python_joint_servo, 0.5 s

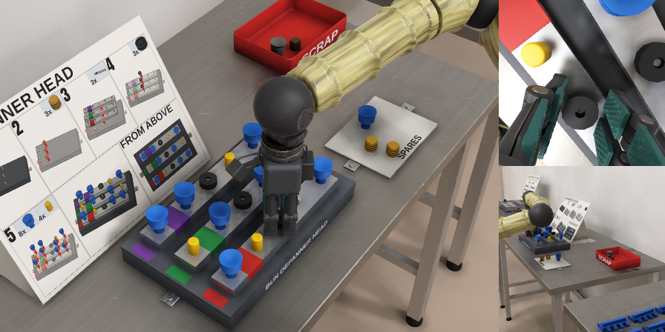R joints 118 48 79 118 -69 -91 -136, 614 -155 934, 0 0 -100, 40 -92 0, 37. Torso joints 430. Base. Camera 343 642 1871, 27 -66 -70, -93 -38 0
arm.servo_j([2.059, 0.843, 1.384, 2.059, -1.207, -1.585, -2.366])
arm.gripper.move(0.037)
torso.move(0.430)
base.move(0.000, 0.000, 0.000)

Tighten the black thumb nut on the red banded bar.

arm.servo_j([2.064, 0.842, 1.377, 2.059, -1.204, -1.580, -2.336])
arm.gripper.move(0.017)
